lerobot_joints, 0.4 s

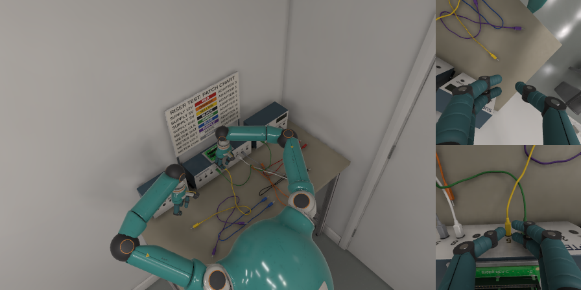R joints 113 65 -79 88 100 -89 -43, 568 -215 949, 3 0 -100, -1 100 0, 9, tips 0 -13 143, 12 13 145, -12 13 145. L joints 146 71 -86 112 125 -97 18, 393 145 1116, 3 4 -100, -57 82 2, 22, tips 0 20 146, 12 -19 147, -12 -19 147. Torso joints 412. Base. Camera -342 419 2305, 56 -37 -74, -62 -78 -8
{"right_j1.pos": 112.8, "right_j2.pos": 65.1, "right_j3.pos": -79.0, "right_j4.pos": 87.7, "right_j5.pos": 99.7, "right_j6.pos": -88.7, "right_j7.pos": -43.1, "right_grip.pos": 7, "right_thumb_x.pos": 0.0, "right_thumb_y.pos": -13.2, "right_thumb_z.pos": 143.1, "right_index_x.pos": 11.5, "right_index_y.pos": 13.2, "right_index_z.pos": 144.9, "right_middle_x.pos": -11.5, "right_middle_y.pos": 12.9, "right_middle_z.pos": 145.3, "left_j1.pos": 145.9, "left_j2.pos": 70.8, "left_j3.pos": -85.6, "left_j4.pos": 112.3, "left_j5.pos": 124.9, "left_j6.pos": -97.0, "left_j7.pos": 17.9, "left_grip.pos": 17, "left_thumb_x.pos": 0.0, "left_thumb_y.pos": 20.1, "left_thumb_z.pos": 145.6, "left_index_x.pos": 11.5, "left_index_y.pos": -18.8, "left_index_z.pos": 146.5, "left_middle_x.pos": -11.5, "left_middle_y.pos": -18.8, "left_middle_z.pos": 146.5, "t1.pos": 411.5, "forward.pos": 0.0, "left.pos": 0.0, "turn_left.pos": 0.0}

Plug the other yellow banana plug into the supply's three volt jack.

{"right_j1.pos": 119.0, "right_j2.pos": 71.7, "right_j3.pos": -75.7, "right_j4.pos": 99.4, "right_j5.pos": 105.7, "right_j6.pos": -95.1, "right_j7.pos": -35.5, "right_grip.pos": 12, "right_thumb_x.pos": 0.0, "right_thumb_y.pos": -17.0, "right_thumb_z.pos": 145.2, "right_index_x.pos": 11.5, "right_index_y.pos": 15.8, "right_index_z.pos": 146.0, "right_middle_x.pos": -11.5, "right_middle_y.pos": 15.4, "right_middle_z.pos": 146.2, "left_j1.pos": 141.4, "left_j2.pos": 63.7, "left_j3.pos": -93.8, "left_j4.pos": 114.3, "left_j5.pos": 118.9, "left_j6.pos": -84.4, "left_j7.pos": 48.1, "left_grip.pos": 17, "left_thumb_x.pos": 0.0, "left_thumb_y.pos": 20.6, "left_thumb_z.pos": 145.5, "left_index_x.pos": 11.5, "left_index_y.pos": -18.9, "left_index_z.pos": 146.5, "left_middle_x.pos": -11.5, "left_middle_y.pos": -18.9, "left_middle_z.pos": 146.5, "t1.pos": 411.6, "forward.pos": -0.1, "left.pos": 0.0, "turn_left.pos": 0.0}
